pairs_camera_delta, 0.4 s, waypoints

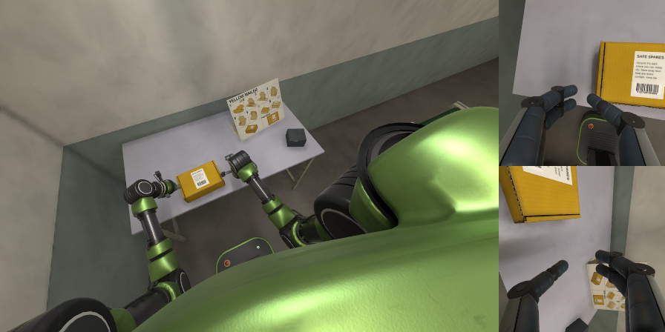R -100 -15 902, -37 -27 89, -31 -87 -39, 40, tips 0 -29 145, 12 28 147, -12 28 147. L -399 127 832, -28 25 93, 87 -34 35, 14, tips 0 16 145, 12 -15 147, -12 -15 147. Base. Camera 972, 0 -50 -87

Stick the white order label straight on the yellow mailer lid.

done
